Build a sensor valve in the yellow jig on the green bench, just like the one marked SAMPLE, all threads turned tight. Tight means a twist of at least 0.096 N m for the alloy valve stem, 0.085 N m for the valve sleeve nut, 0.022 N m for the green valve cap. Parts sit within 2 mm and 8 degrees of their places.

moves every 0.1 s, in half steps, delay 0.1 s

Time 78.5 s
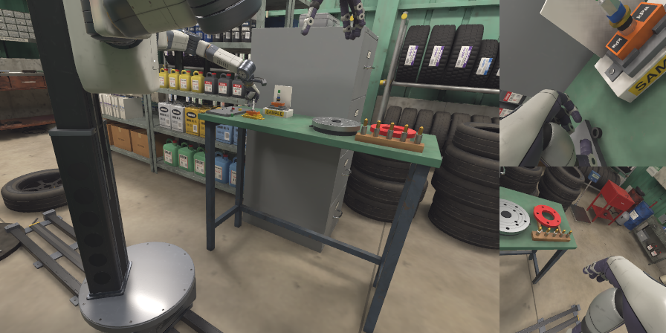C522 R544479419500600500598500522096t515488623i521606624m504606625r487607622l472604602e487475352 L503554603479597515445501417016t517474606i517431607m507456574r490459566l478461559e424479599

L502520502
L502534500
L502538500
L500532500500498500500
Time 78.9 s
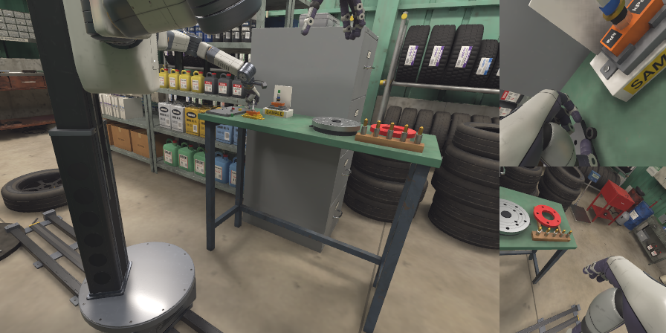C522 R545479419500600500598500522096t515488623i521606624m504606625r487607622l472604602e487475352 L504558603478597515446500416016t517474606i517431607m507456574r490459566l478461559e426480598

L500524500
L500514500
hold
hold
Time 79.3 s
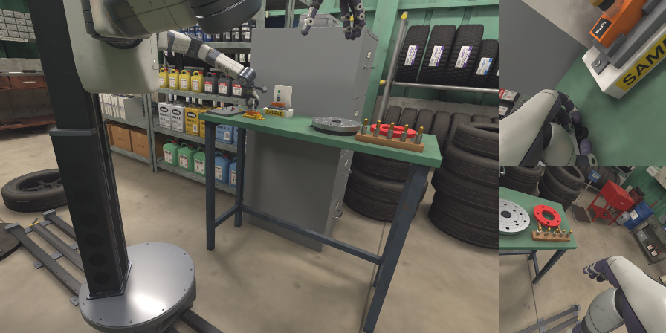C522 R545479419500600500598500522096t515488623i521606624m504606625r487607622l472604602e487475352 L504562604478597514446501416016t517474606i517431607m507456574r490459566l478461559e427482598

Lt500497500i500503501
Lt500495500i500504501
Li500504501
Li500505500
Li501505500
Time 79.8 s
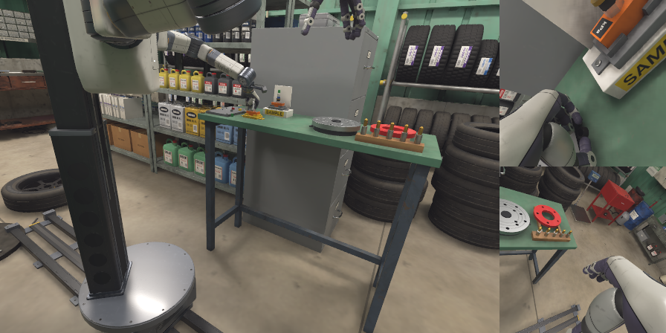C522 R545479419500600500598500522096t515488623i521606624m504606625r487607622l472604602e487475352 L504562604478597514447501416010t517471606i517435608m507456574r490459566l478461559e427482598

Lt500499500i501505500
Lt500498500i500505500
Lt500497500i500504500
Lt500500499i500501500
